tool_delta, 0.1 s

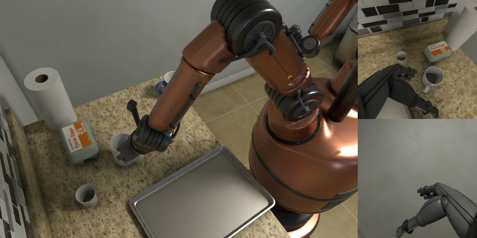R 298 663 1009, -99 10 13, 11 -19 98, 81, tips 13 -10 103, 18 89 104, 3 90 105, -11 90 102. L -131 706 494, 7 67 74, 75 -53 40, 81, tips 13 10 103, 18 -89 104, 3 -89 105, -11 -90 102. Camera 905, 0 78 63, 100 0 0

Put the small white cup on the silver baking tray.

R500500500 L494482494513495488500
